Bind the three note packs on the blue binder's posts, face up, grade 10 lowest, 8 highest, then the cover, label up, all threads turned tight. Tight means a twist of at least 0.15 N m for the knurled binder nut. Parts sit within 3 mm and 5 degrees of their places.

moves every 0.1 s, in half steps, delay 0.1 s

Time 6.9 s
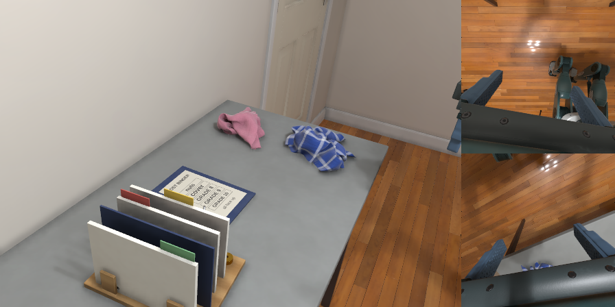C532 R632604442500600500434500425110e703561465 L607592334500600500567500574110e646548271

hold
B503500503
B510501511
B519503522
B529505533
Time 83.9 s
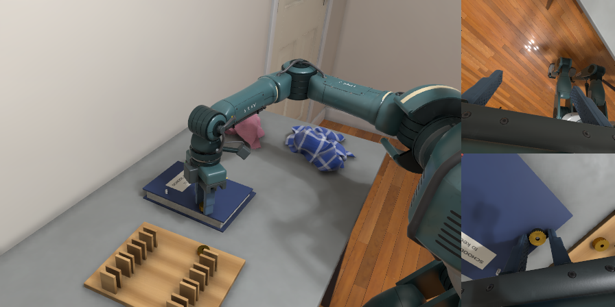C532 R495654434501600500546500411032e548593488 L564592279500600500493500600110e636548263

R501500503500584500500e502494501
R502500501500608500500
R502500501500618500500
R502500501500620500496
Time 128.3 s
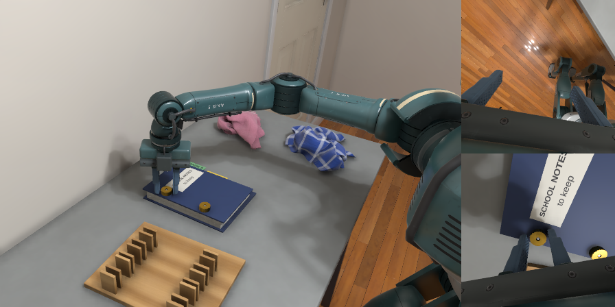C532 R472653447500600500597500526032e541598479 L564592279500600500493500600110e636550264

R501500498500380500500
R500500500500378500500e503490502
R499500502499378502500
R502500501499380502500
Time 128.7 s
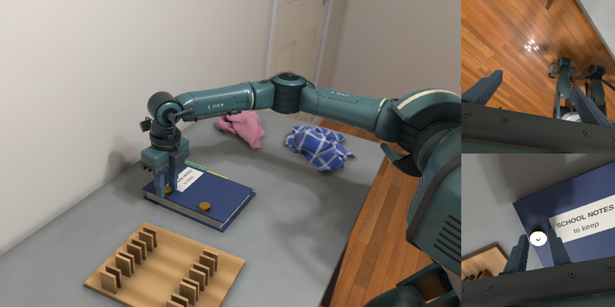C532 R472653447500600499540500592032e541597479 L564592279500600500493500600110e636550264

R502500501502380501500
R499500502502380501500
R500500500500380500500
R500500500500380500500
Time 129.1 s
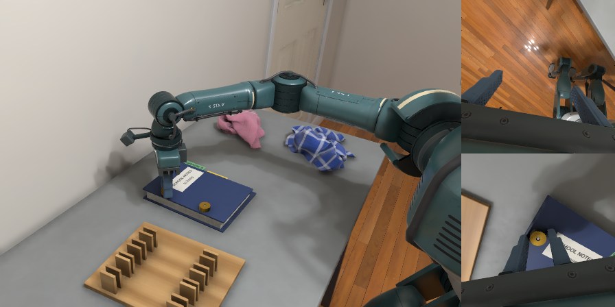C532 R472654447500600500453500588032e541597479 L564592279500600500493500600110e636550264

R500500500500380500500
R499500502500380500500
R499500502500380500500
R500500500500380500500
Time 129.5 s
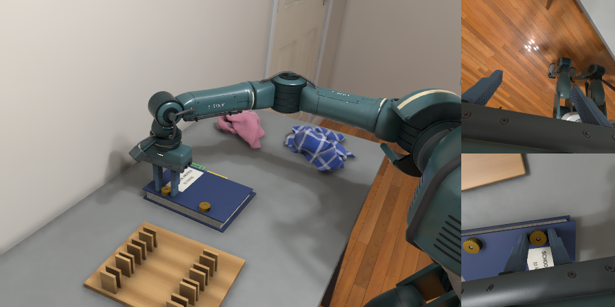C532 R472654448500600500402500519032e541598479 L564592279500600500493500600110e636550264

R500500500500380500500
R500500500500380500500
R498500499500380500500
R498500499500380500500e499492497
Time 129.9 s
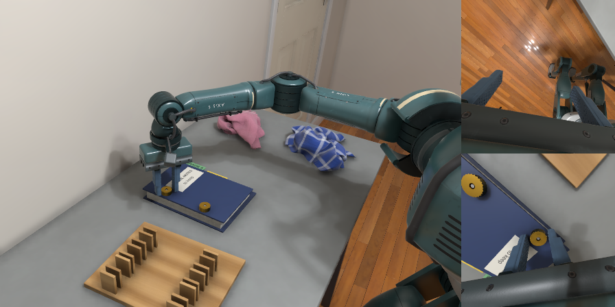C532 R472654448500600500423500436032e541598479 L564592279500600500493500600110e636550264

R500500500500380500500
R500500500500384500500
R500504500500404500500
R498500499500434500489
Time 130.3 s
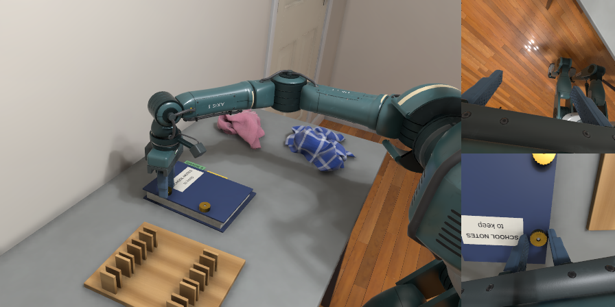C532 R472654447500600500495500400032e541597478 L564593279500600500493500600110e636548263

R500498500500486500500
R500498500500534500500
R500500500500576500500
R500500500500600500500
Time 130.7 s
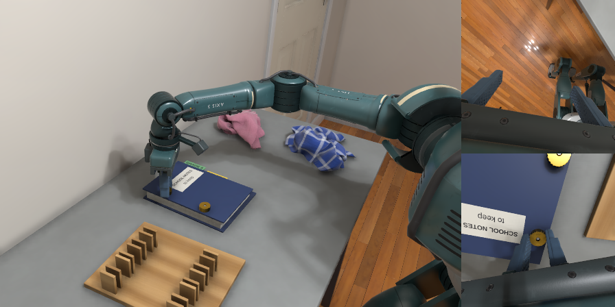C532 R472654447500600500468500405025e541597478 L564592279500600500493500600110e636548263

R500500500500610500495
R500500500500612500500
R502500501500612500500
R502500501500612500500
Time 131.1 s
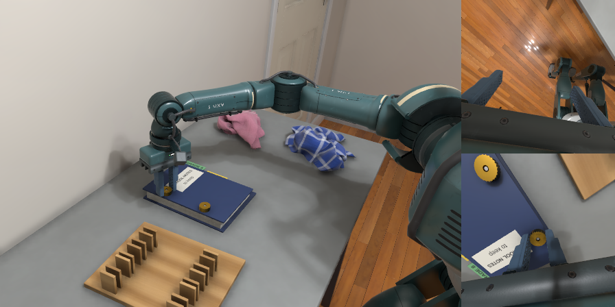C532 R472654447500600500413500450025e541597479 L564592279500600500493500600110e636548263

R502500501500614500500
R500500500500614500500
R500500500498612499500e499494502
R500500500498612499500
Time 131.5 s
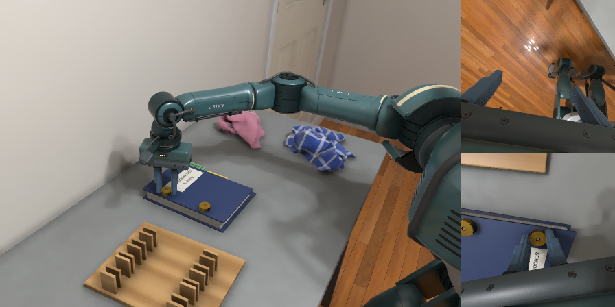C532 R472654447500600500405500531025e541597479 L564592279500600500493500600110e636549263

R500500500500614500500
R501500498501612498500
R501500498500612500500
R501500498500612500500
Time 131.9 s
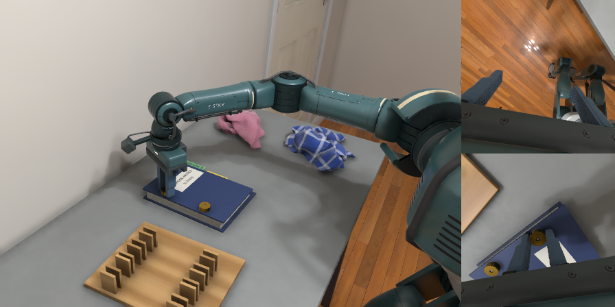C532 R472654447500600500459500591025e541597479 L564592279500600500493500600110e636550264

R501500498500612500500
R501500498498612499500
R501500498498612499500
R501500498498614499500
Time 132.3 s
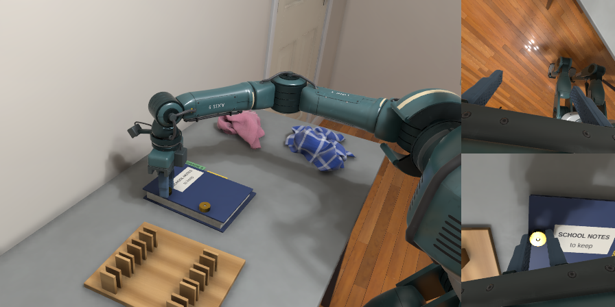C532 R472654447500600500540500592025e541598479 L564592279500600500493500600110e636550264

R501500498500614500500
R500500500500612500500
R500500500498612499500
R500500500498608499500
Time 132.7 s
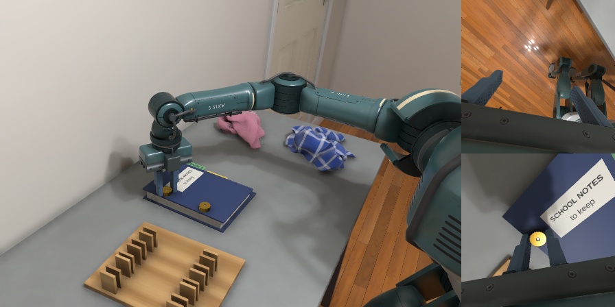C532 R472654447500600500595500532025e541598479 L564592279500600500493500600110e636550264

R500500500500590500500
R500500500500566500500
R500500500500536500500
hold
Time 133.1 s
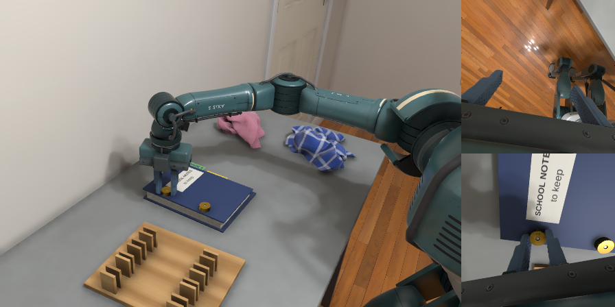C532 R472654447500600500599500483025e541599479 L564592279500600500493500600110e636550264

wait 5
R501502503
hold
hold
R501502503500516500500
R501502503500534500500
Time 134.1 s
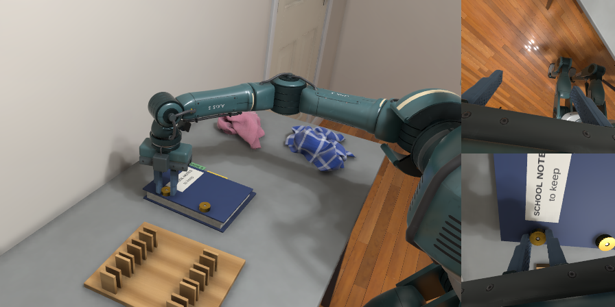C532 R472654447499600500598500479025e541599479 L564592279500600500493500600110e636550264

R500502500501554498500
R500502500501566498504
R500502500500558500500
R500500500499542502500
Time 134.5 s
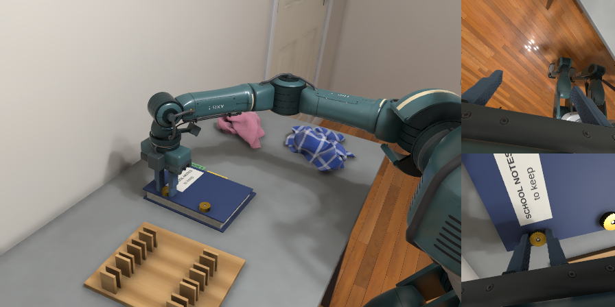C532 R472654447500600500581500441025e541599479 L564592279500600500493500600110e636550264

R498500499500524500500
hold
hold
R498500499499478502510
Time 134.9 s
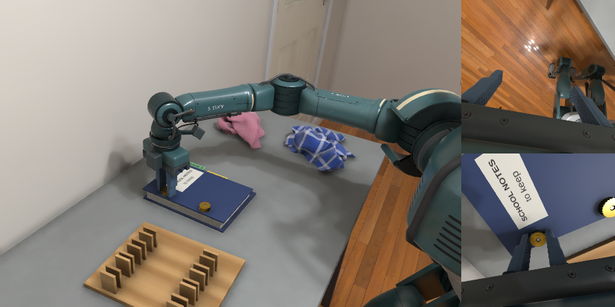C532 R472654447500600500575500433024e541599478 L564592279500600500493500600110e636550264

R498500499499452502508
R500500500500422500500
R503500499500402500500
R501500498500392500500
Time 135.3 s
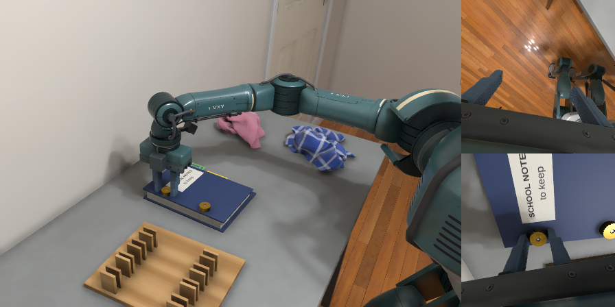C532 R472654447500600500598500480032e541599479 L564592279500600500493500600110e636550264

R500500500500390500500
R500500500500388500500
R502500501500392500500
R502500501500412500500
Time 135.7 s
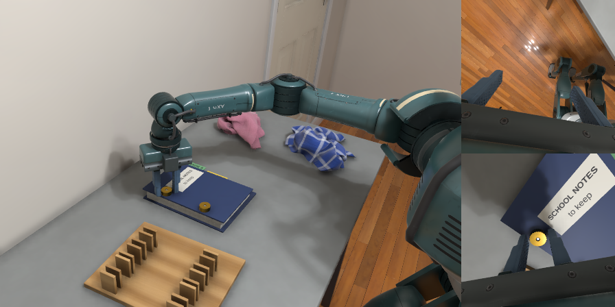C532 R472654447500600500582500558032e541599479 L564592279500600500493500600110e636550264

R500500500500440500488
R500500500500488500500
R500500500500532500500
R500500500500552500500
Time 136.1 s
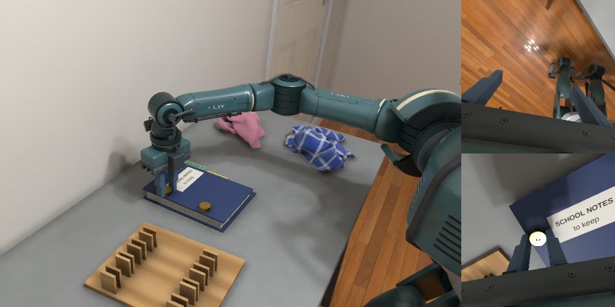C532 R472654447500600500573500569025e541599479 L564592279500600500493500600110e636550264

R500500500500552500500
R500500500500534500494
hold
hold
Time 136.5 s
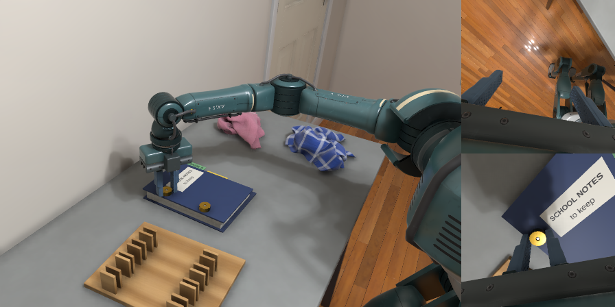C532 R472654447500600500587500549025e541599479 L564592279500600500493500600110e636550264

R499500502500516500500
R499500502500532500500
R500500500500538500500
R501500498500536500500
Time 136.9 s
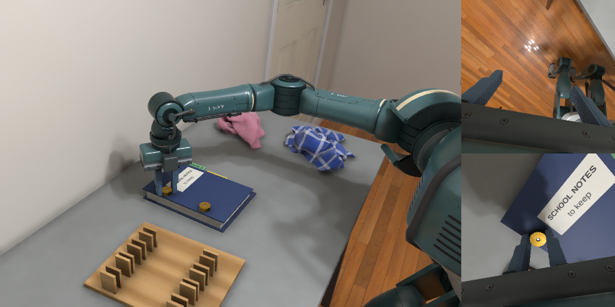C532 R472654447500600500595500532025e541599479 L564592279500600500493500600110e636550264

R500500500500524500500
hold
hold
R500500500500500500519
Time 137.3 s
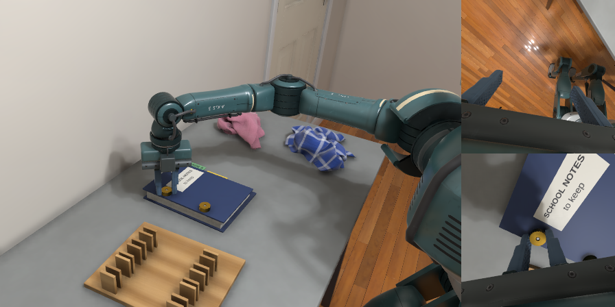C532 R472654447500600500597500523025e541599479 L564592279500600500493500600110e636550264

hold
hold
R500500500
hold
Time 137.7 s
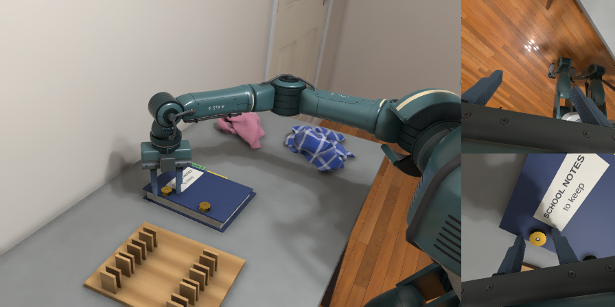C532 R472654447500600500597500523044e541599479 L564592279500600500493500600110e636550264

R500494500
R500484500500500500526
R504466498500498500500
R509450496500494500500e501472506
R518436490500488500500
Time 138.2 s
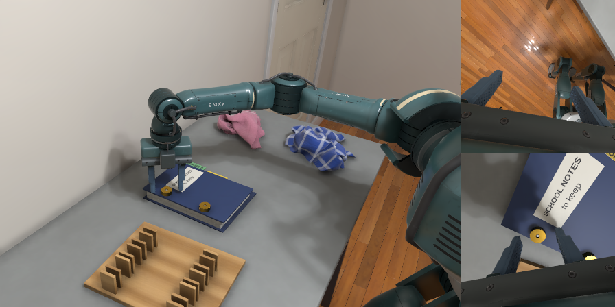C532 R473649447500600500597500524063e541596479 L564592279500600500493500600110e636549264

R528430485500480500500
R537432478500472500500
R543434477500468500500
R545436476501468498500
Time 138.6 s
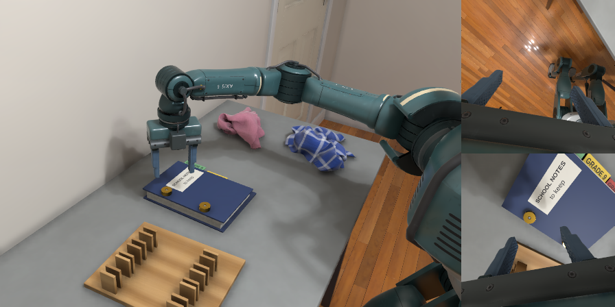C532 R479634443499600500592501540070e544590483 L564592279500600500493500600110e636549264

R545438476501468498500
R543442477500470500500
R537448478498472499500e510472506
R527462484498480499500e508470503
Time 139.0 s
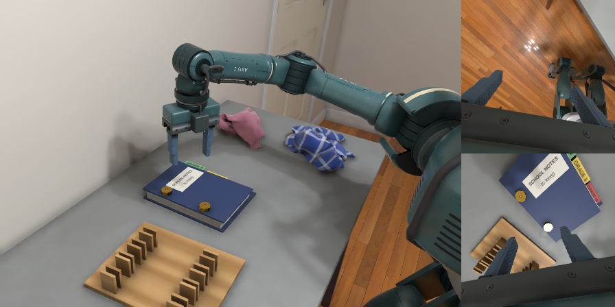C532 R489621438499600500580501560070e546585484 L564592279500600500493500600110e636549264

R518476490500488500500e506476501
R509488496500494500500
hold
hold
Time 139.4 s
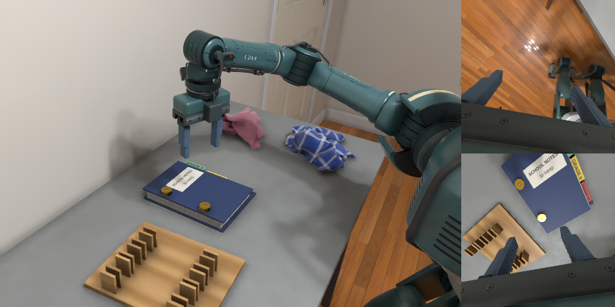C532 R492616436500600500575501567070e547582485 L564592279500600500493500600110e636550264

hold
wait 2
R498502499
hold
R498500499
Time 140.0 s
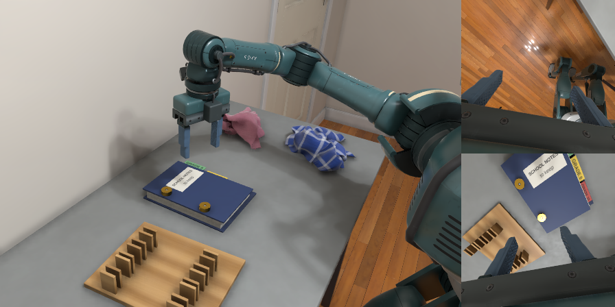C532 R492617436500600499575501566070e547582485 L564592279500600500493500600110e636550264

hold
hold
hold
hold
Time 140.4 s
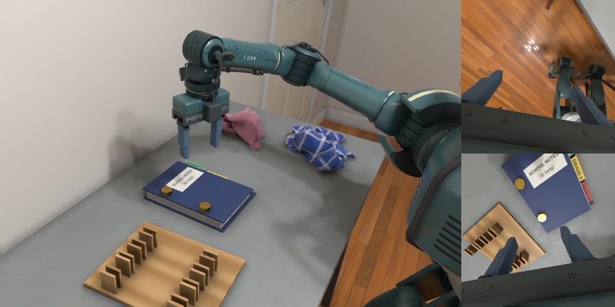C532 R492617436500600499575501566070e546582485 L564592279500600500493500600110e636550264

hold
hold
hold
hold
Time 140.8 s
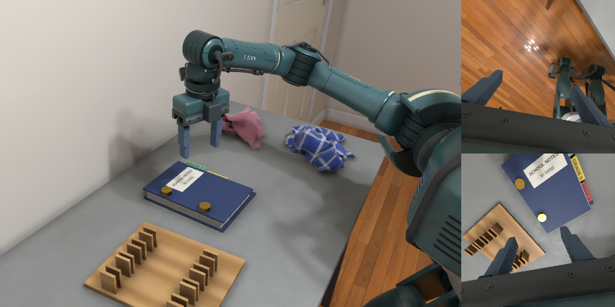C532 R492616436500600499575501566070e546582485 L564592279500600500493500600110e636550264

done
